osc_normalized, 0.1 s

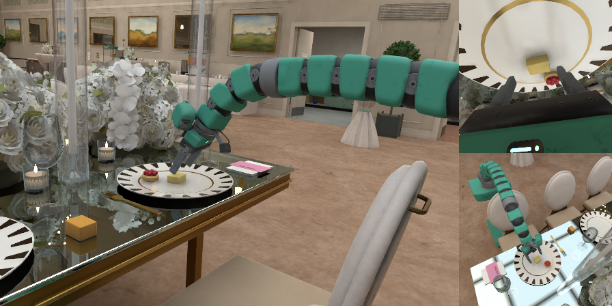R 900 39 53, 49 11 -87, -23 97 0, 84. Camera 241 805 334, 53 -82 -23, -83 -56 7

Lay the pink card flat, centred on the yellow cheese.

[-0.044, -0.117, 0.044, 0.001, 0.003, -0.017, -0.52]
